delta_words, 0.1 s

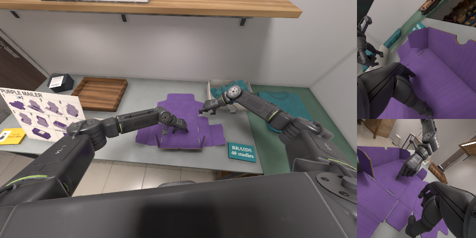R 166 590 409, -11 99 0, -99 -11 3, 29, tips 13 11 91, 13 68 92, 5 36 62, -8 34 55, -18 33 50. L 13 650 322, -2 100 0, -100 -2 -8, 55, tips 13 7 104, 12 -84 105, 5 -37 63, -8 -35 54, -18 -33 50. Base. Head -6 57. Camera 663, 0 84 54, 100 0 0

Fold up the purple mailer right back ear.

R right 12 down 53 away 12 cw 1 tipleft 1t500500500i500500500m500500500r500500499l500500501 L down 10 near 1 tipleft 1 open 1t500500500i501499500m500500500r500500500l500500500 B500500500
